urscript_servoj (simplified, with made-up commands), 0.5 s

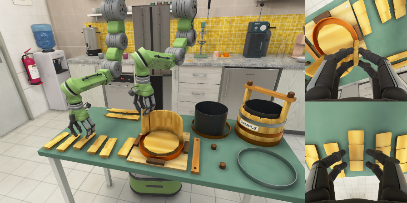R joints 19 3 16 76 39 -116 -57, 464 -332 852, 0 0 -100, 23 97 0, 49, tips 18 -33 146, 18 32 146, -18 33 147, -18 -32 147. L joints -29 -14 62 57 132 132 -144, 442 -9 972, -1 -1 -100, -58 -82 1, 7, tips 19 11 147, 18 -12 147, -18 -12 146, -18 11 146. Torso joints 844. Base. Camera 1169 96 1370, -90 -8 -43, -7 100 -4
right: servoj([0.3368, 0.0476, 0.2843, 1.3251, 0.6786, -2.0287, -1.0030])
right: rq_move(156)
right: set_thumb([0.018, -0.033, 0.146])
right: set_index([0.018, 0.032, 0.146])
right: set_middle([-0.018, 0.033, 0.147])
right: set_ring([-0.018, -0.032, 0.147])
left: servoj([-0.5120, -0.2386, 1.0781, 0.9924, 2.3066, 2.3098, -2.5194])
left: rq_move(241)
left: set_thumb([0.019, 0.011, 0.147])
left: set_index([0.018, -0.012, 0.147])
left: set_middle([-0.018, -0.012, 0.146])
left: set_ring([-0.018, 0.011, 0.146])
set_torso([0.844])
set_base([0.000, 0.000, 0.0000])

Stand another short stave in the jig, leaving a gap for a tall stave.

right: servoj([0.3344, 0.0729, 0.2339, 1.2749, 0.6220, -1.9204, -1.0491])
right: set_thumb([0.018, -0.032, 0.146])
right: set_middle([-0.018, 0.032, 0.147])
right: set_ring([-0.018, -0.033, 0.147])
left: servoj([-0.4896, -0.2201, 1.0429, 0.9796, 2.3382, 2.2804, -2.5199])
left: rq_move(255)
left: set_thumb([0.019, 0.000, 0.142])
left: set_index([0.018, 0.003, 0.141])
left: set_middle([-0.018, 0.002, 0.140])
left: set_ring([-0.018, -0.002, 0.140])
set_base([0.000, 0.000, 0.0001])
